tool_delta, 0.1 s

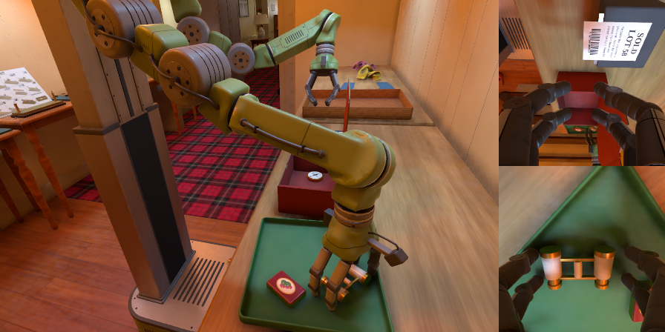R 145 444 350, 0 100 -1, -81 0 -59, 100, tips 18 -58 147, 18 58 146, -18 58 147, -18 -58 147. L 223 261 916, -13 90 -42, 96 0 -30, 25, tips 18 21 146, 18 -20 146, -18 -20 146, -18 20 146. Base. Camera 466, -4 47 88, 100 8 0

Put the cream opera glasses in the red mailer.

R500500500500500500497t500503500i500497500m500498500r500502500 L500500500500500500501t500500500i500500500m500500500r500500500 B500500500
